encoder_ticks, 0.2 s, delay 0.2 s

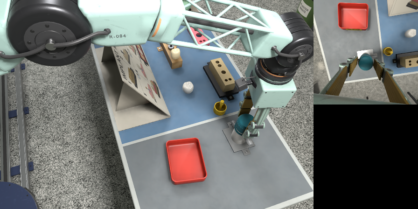R joints 8 69 41 0 70 9, 1100 -157 109, 0 0 -100, 29 96 0, 67. Torso joints 207. Camera 689 -492 858, 18 53 -83, 95 -31 1
2142,2835,2510,2046,2846,2146,67,207

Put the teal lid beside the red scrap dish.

2144,2835,2511,2051,2845,2583,67,207
